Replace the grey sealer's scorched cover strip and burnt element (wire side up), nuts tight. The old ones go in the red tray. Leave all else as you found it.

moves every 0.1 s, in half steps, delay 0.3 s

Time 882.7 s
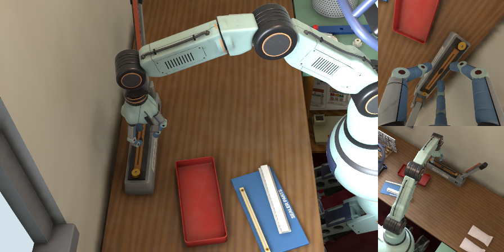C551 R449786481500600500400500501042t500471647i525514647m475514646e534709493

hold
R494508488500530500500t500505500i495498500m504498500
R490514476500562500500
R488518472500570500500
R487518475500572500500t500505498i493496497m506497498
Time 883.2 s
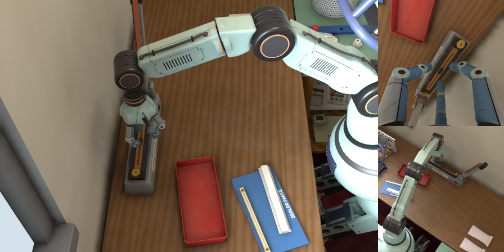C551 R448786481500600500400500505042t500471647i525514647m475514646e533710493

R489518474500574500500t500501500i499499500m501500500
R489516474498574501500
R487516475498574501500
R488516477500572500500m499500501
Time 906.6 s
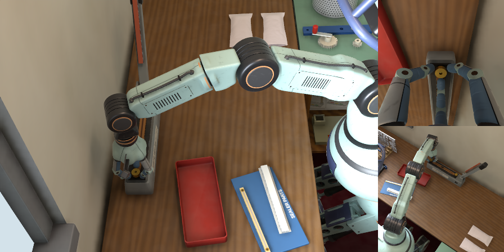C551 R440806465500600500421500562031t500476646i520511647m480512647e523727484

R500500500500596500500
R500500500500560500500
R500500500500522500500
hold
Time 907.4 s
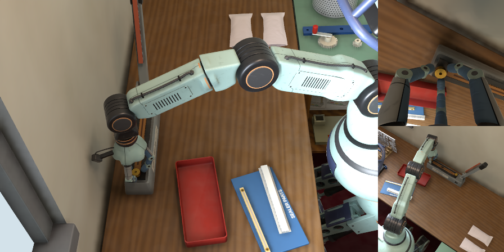C551 R440806465500600500515500599031t500476646i520511647m480512647e524727484

R500500500500484500500t500505500i495497499m506497499
R500500500500450500500t500499500i495497500m501499500
R500500500500414500500t500503499i496497498m505497498
R500502500500400500500t500506496i492495495m509495495
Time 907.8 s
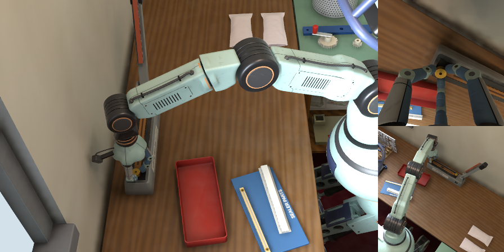C551 R440806465500600500510500599022t500481647i516509647m484510647e524727484

R500502500500398500500t500510495i489493493m513494493
R500500500500396500500t500509496m512495494
R500500500500396500500
R500500500500396500500
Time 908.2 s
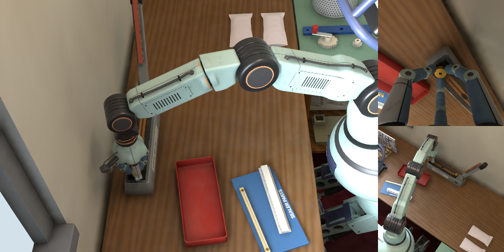C551 R440807465500600500457500590020t500481647i514509647m484508647e523727484

R500500500500394500500
R500500500500396500500
R500500500500396500500
R501500502500396500500i490492495
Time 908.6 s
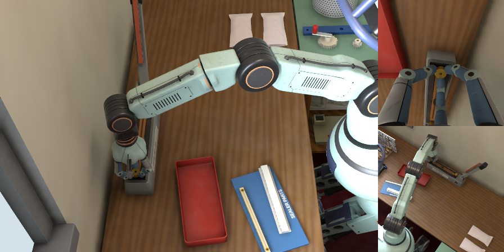C551 R440807465500600500405500532019t500482646i514509646m485508646e523727484

R501500502501398502500
R500500500501398502500
R500500500502396499500
R500500500502396499500
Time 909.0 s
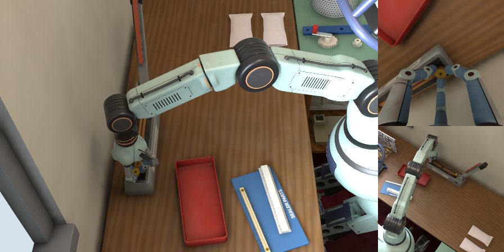C551 R440807465500600499411500455019t500482646i514509646m485508646e523727484

R501500502500396500500
R501500502500396500500
R498500501500396500500
R498500501500396500500
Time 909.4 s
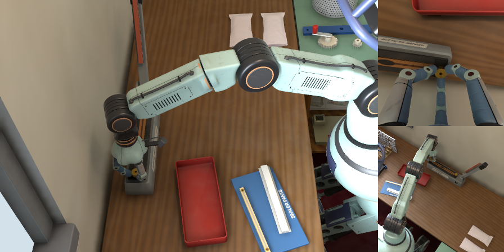C551 R440807465500600500469500405019t500482646i515508647m485509646e523727484

R501500502501396502500
R500500500501396502500
R498500501500394500500i489492493
R498500501500396500500
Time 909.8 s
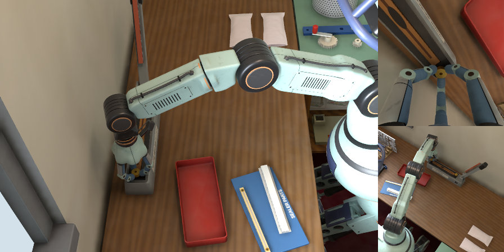C551 R441807465500600500546499411019t500483646i515509647m486509646e523727484

R498500501501404502500
R498498501501442502500
R498494501500480500500
hold
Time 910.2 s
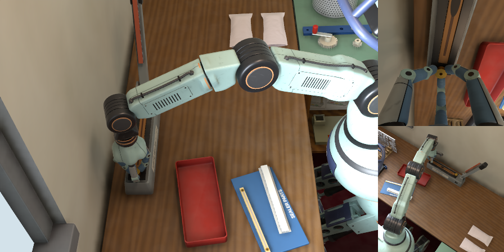C551 R441807465500600500596500471018t500483646i515509646m485509646e523727484

hold
R500498500500504500500t500505498i492493496m509496496
R500500500500510500500t500502499i497498499m503499499
R498500501500514500500t500499500i501501500m499501500
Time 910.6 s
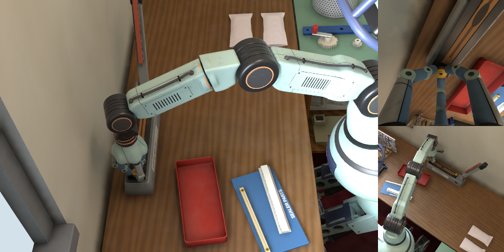C551 R441806465500600500600500498019t500483646i514509646m485509647e523727484

R498500501500524500500t500497500i503502500m497501500
R500500500500554500500t500496500i503502500m496501500
R500500500500586500500
R500500500500602500500t500499500i502501500
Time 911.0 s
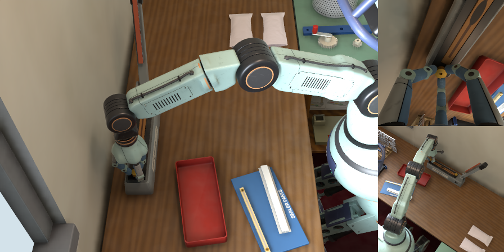C551 R441806465500600500600500492020t500482646i515509647m485510647e523727484

R500500500500602500500t500499500i502501500m498501500
R500500500500602500500
R500500500500604500500
R500500500500604500500
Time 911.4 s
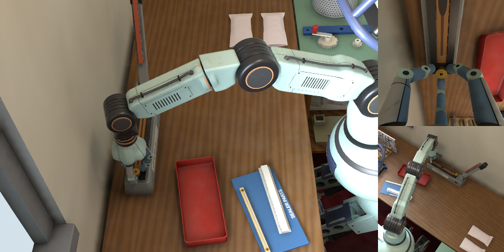C551 R440806465500600500579500439027t500478646i518511647m481511647e523727484

R500500500500602500500
R500500500500604500500t500499501
R500500500500602500500
R502500499500602500500
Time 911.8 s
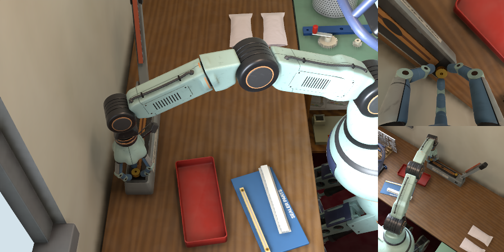C551 R440806465500600500513500401030t500478646i520512647m480512647e523727484

R502500499500604500500
R500500500500604500500
R498500501498602501500
R500500500498604501500
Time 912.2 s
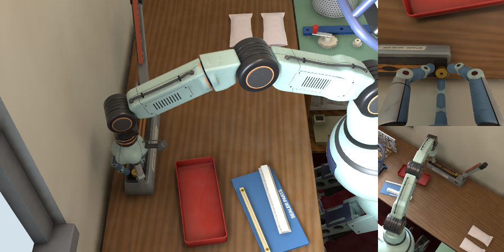C551 R441806465500600500439500421031t500477647i520512647m480512647e524726484

R500500500500602500500
R500500500500604500500
R500500500500602500500
R500500500498602501500
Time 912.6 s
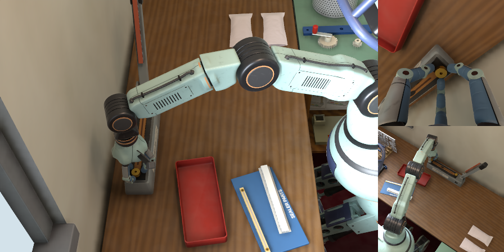C551 R441806465500600500401500488031t500477647i520512647m480512647e524726484

R500500500498604501500
R500500500499604498500
R500500500499604498500
R500500500500604500500
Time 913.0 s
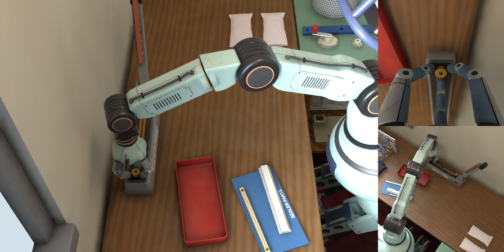C551 R440806465500600500421500561031t500477647i520512647m480512647e524726484

R500500500500596500500
R500500500500558500500
hold
hold
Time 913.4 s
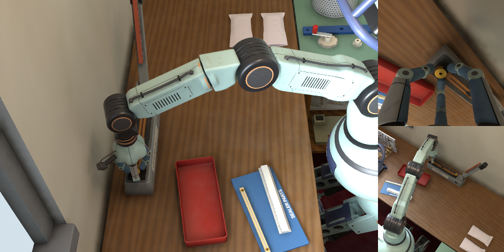C551 R440806465500600500489500599031t500477647i520512647m480512647e523727484

R500500500500500500500
hold
Rt500506500i495497500m505497500
R500500500500496500500
R502500499500492500500t500506500m505497500
R502500499500490500500t500501499i495497499m505497499
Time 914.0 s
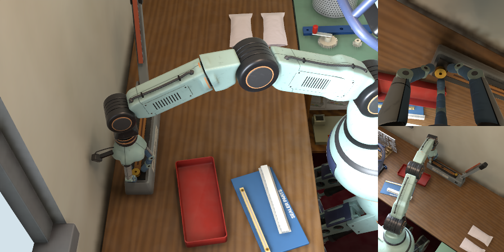C551 R440806465500600500515500599031t500477647i520512647m480512647e523727484

R500500500500484500500i499499499m505497499
R500500500500452500500t500505498i496497498m504498498
R500500500500416500500t500509497i492495496m508496496
R500500500500400500500t500511496i489493494m511495494
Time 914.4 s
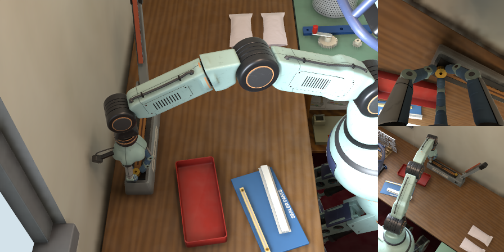C551 R441806465500600500510500599021t500481648i516509647m484509647e524726484

R500500500500396500500t500511496i488492494m512494494
R500500500500396500500i489492494
R500500500500396500500
R500500500500396500500
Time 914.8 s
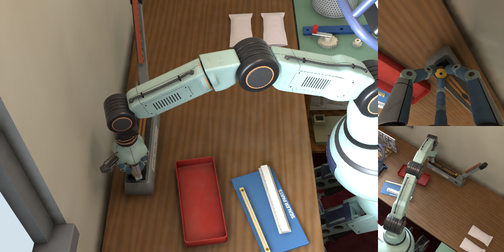C551 R441806465500600500457500590019t500483647i515510647m485508647e524727484

R500500500500396500500
R500500500500396500500
R500500500500396500500
R500500500500396500500
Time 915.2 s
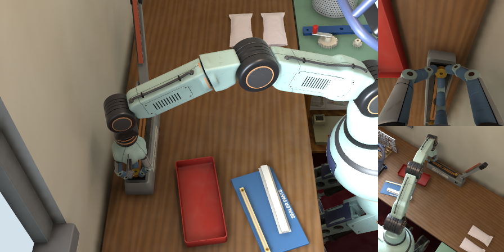C551 R441806465500600500405500532018t500483647i515509647m485509647e524727484

R500500500500396500500
R500500500500396500500
R500500500501398502500
R500500500501396502500
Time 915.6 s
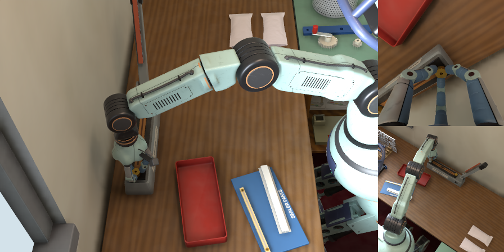C551 R441806465500600500411500455018t500483647i515509647m485509647e524727484

R500500500500396500500
R500500500500396500500
R500500500500396500500
R500500500500396500500
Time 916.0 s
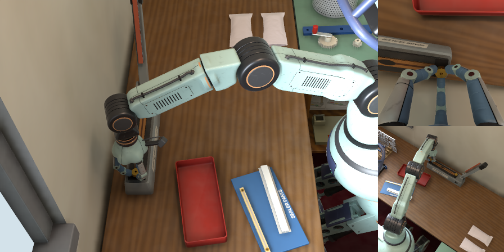C551 R441806465500600500469500405018t500483647i515509647m485509647e524726484

R500500500500396500500
R500500500501396502500
R500500500501394502500
R500500500500396500500
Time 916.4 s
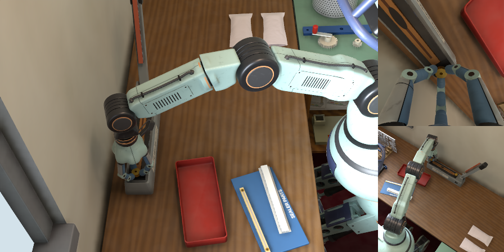C551 R441806465500600500546500411018t500483647i515509647m485509647e524727484

R500500500502404499500
R500498500500440500500
R500496500
hold
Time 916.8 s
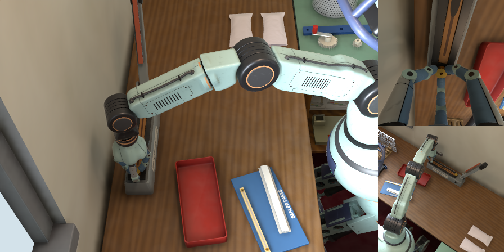C551 R441806465500600500596500471018t500483647i515509647m485509647e524726484

R500498500
hold
hold
R500496500
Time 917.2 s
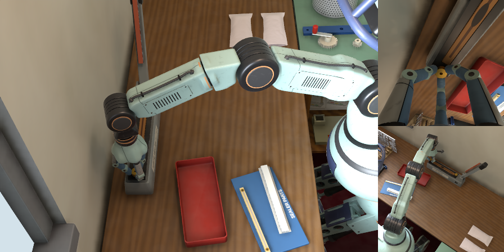C551 R440806465500600500600500497018t500483647i515509647m485509647e524727484

R500492500i489491494m511494494
hold
hold
hold
R500490500
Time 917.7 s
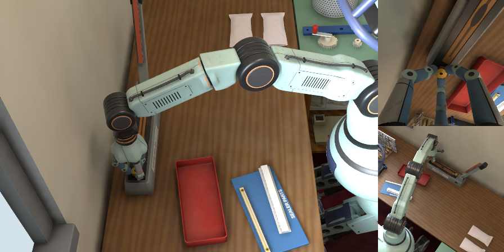C551 R440805465500600500600500497018t500483647i515509647m485509647e524726484

R501480502
R502474504500502500500
R506476508500512500500
R521492528500540500500
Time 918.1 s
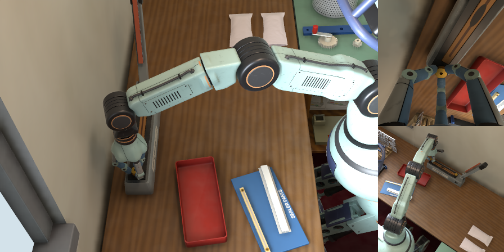C551 R441804465500600500600500497018t500483647i515508647m486509646e524726484

R538508548500566500500
R545514558500578500500
R544518560502582499500
R543522559502584499500
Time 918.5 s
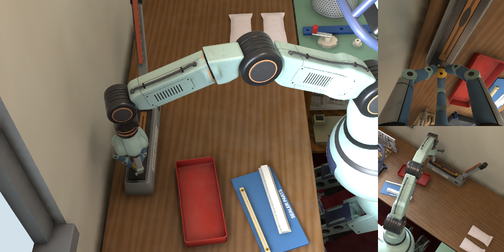C551 R443800468500600500598500483018t500483647i516508647m486509646e526721486

R542522557500584500500
R542522557500582500500i488493494m510494495
R540522556499582498500
R539524554499584498500
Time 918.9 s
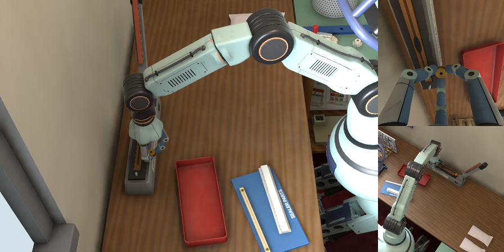C551 R453804480500600500570500429018t500483647i516508647m486509646e533711492

R539526554500584500500
R536528553502584499500
R534530553501582497500
R530538550499582498500
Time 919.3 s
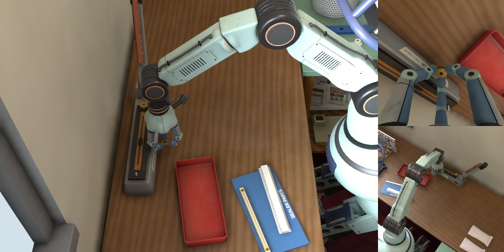C551 R462809493500600500514500401018t500483647i515509647m486509646e538705498

R526542543500580500500
R519536528500560500500
R513530516500540500500
R506524508500520500500
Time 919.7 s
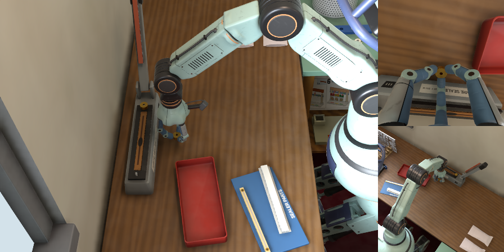C551 R469817504500600500452500412018t500483647i515509647m486509646e540703502

R501516502502506499500t501510495m509493495
hold
R500502500
hold
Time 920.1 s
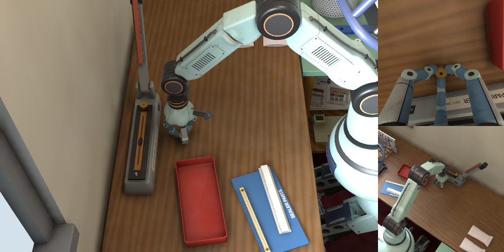C551 R473824509500600500426500433018t500483647i515509647m486509646e539704504

hold
R500500500t501507497i491494495m507495496
R500498500t500502499i497498499m503498499
Rt500499500i501500500m499500500
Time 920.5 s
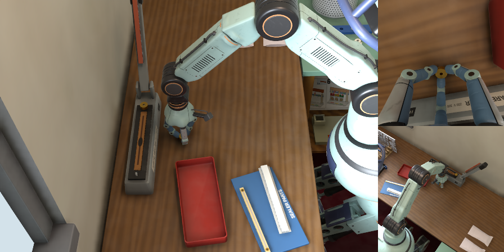C551 R473824509500600500425500433018t500483647i515509647m486509646e538705504

R500494500t500497500i503502500m497502500
R500482500t500495500i504502500m496503500
R498470501500504500500t500494500i505503500m495503500
R489464505501528502500t500496500i503502500m497502500
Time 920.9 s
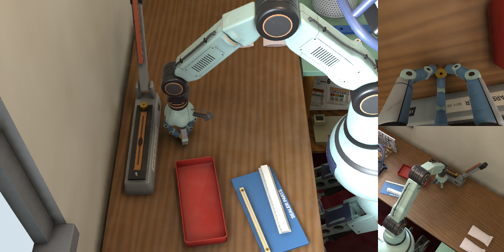C551 R473824509500600500426500433021t500482647i516510647m484509647e538705504

R480464513503556501500i502501500
R474466515504572500500
R469468518504578500500
R467468519504578503500
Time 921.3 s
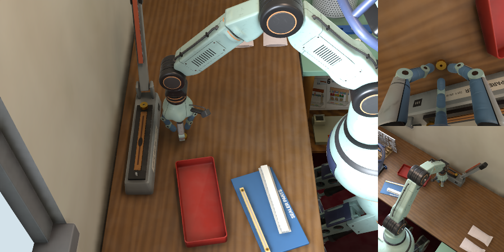C551 R471817510500600501416500445032t500476647i520512647m480512647e540703504

R466468522505580504500
R468472521505580504500
R466472522505580504500
R466474522505580506500
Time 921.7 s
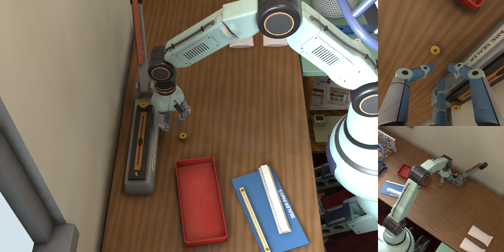C551 R464810514500600504400500501032t500476647i521512647m480512647e539704505

R466476522505580506500
R465476520505578506500
R463478521506580508500
R464482523505578509500
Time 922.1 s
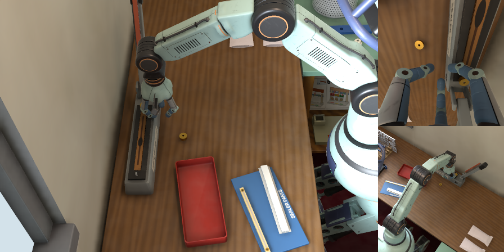C551 R457804519500600508419496558032t500476647i521512647m480512647e536707506

R465484524505580509500
R465484524505578511500
R468488521505570511500
R481494512503542505500
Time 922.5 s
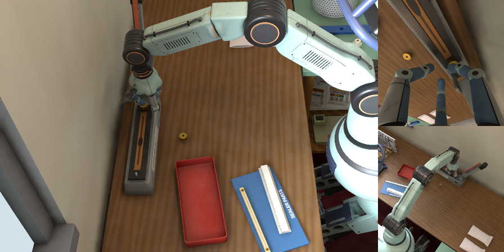C551 R449799524501599511467490594032t500476647i521512647m480512647e532712507

R493498504501514502500
hold
hold
R500518500
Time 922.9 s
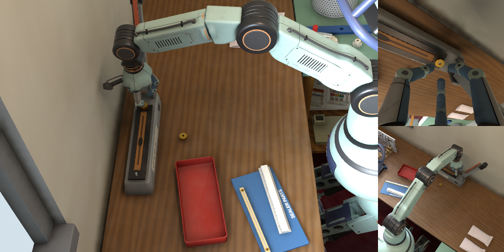C551 R443797528501599514508486599032t500476647i521512647m480512647e528718509

R498536501
R498536501
R500528500
R500522500
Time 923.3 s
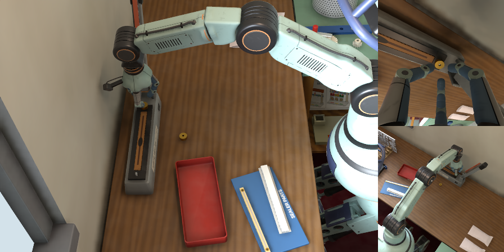C551 R443800528501599514508486599032t500476647i521512647m480512647e527719509

R500518500
R500510500
hold
hold
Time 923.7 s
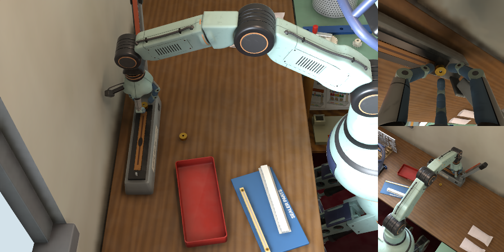C551 R443806528501599514508486599032t500476647i521512647m480512647e526721509

R500502500500496500500t500505500i495497500m504497500
R500504500500492500500
R501504502501492497500t500505500m504497500
R499504503501492497500t500505500i495497500m505497500
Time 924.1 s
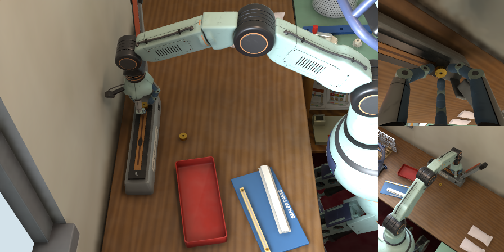C551 R443807528501599514508486599032t500476647i521512647m480512647e526721509

R498502501500490500500t500500501i495497500
R501502502499486498500t500501500i498498499m502499499
R501504502500466496500t500506497i493495495m509495495
R500504500500444491500t500511495i487492492m514493492
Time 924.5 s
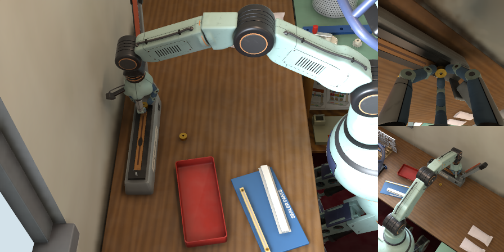C551 R443807528501599514501486599022t500482647i516510647m483509647e526722509

R500502500502434490500t500513493i484490490m518491490
R500502500502436490500
R501502502499460494500t500512494
Ri487489492m518493491
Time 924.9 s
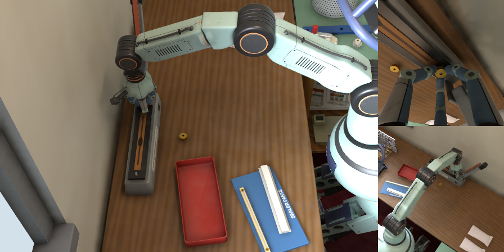C551 R443807528501599514470487595019t500483646i514509646m484508646e526721509

hold
hold
R500500500502456495500t500510496i488490493m516494492
R500500500501412488500i489491494m515494493
